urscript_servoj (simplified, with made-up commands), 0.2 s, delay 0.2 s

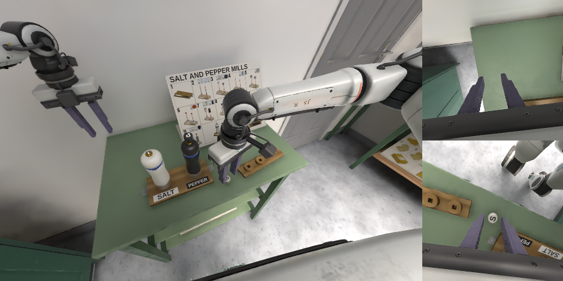R joints 101 36 -105 119 -86 78 -126, 373 -122 50, -1 0 -100, -45 89 1, 40. L joints 108 34 -110 65 -72 89 -140, 580 280 141, 0 0 -100, 21 -98 0, 40. Torso joints 359. Base. Camera 148 -17 469, 68 -14 -72, -21 -98 0
right: servoj([1.7634, 0.6348, -1.8381, 2.0695, -1.4982, 1.3628, -2.2069])
right: rq_move(176)
left: servoj([1.8920, 0.6009, -1.9136, 1.1279, -1.2652, 1.5469, -2.4506])
left: rq_move(175)
set_torso([0.359])
set_base([0.000, 0.000, 0.0000])

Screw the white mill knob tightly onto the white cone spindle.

right: servoj([1.7254, 0.6247, -1.8644, 2.0682, -1.5584, 1.3328, -2.1883])
set_base([0.000, 0.000, 0.0001])
